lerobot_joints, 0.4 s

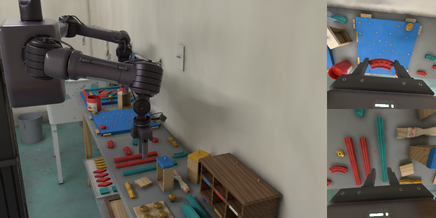R joints 80 25 -108 98 -69 -12 160, 417 -75 82, 0 0 -100, 3 -100 0, 33. L joints 101 65 -117 73 -75 9 98, 497 496 186, 0 0 -100, 0 -100 0, 74. Torso joints 801. Base. Camera 49 -1244 719, 34 87 -34, 93 -36 0
{"right_j1.pos": 80.1, "right_j2.pos": 25.2, "right_j3.pos": -107.6, "right_j4.pos": 97.9, "right_j5.pos": -69.4, "right_j6.pos": -12.2, "right_j7.pos": 159.9, "right_grip.pos": 30, "left_j1.pos": 101.0, "left_j2.pos": 64.7, "left_j3.pos": -117.0, "left_j4.pos": 72.6, "left_j5.pos": -74.9, "left_j6.pos": 9.4, "left_j7.pos": 97.8, "left_grip.pos": 67, "t1.pos": 801.2, "forward.pos": 0.0, "left.pos": 0.0, "turn_left.pos": 0.0}

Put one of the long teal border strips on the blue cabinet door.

{"right_j1.pos": 79.5, "right_j2.pos": 25.1, "right_j3.pos": -108.0, "right_j4.pos": 97.2, "right_j5.pos": -68.7, "right_j6.pos": -12.7, "right_j7.pos": 159.4, "right_grip.pos": 30, "left_j1.pos": 101.0, "left_j2.pos": 64.7, "left_j3.pos": -117.0, "left_j4.pos": 72.5, "left_j5.pos": -74.9, "left_j6.pos": 9.4, "left_j7.pos": 97.7, "left_grip.pos": 58, "t1.pos": 801.0, "forward.pos": 0.0, "left.pos": -0.4, "turn_left.pos": 0.0}
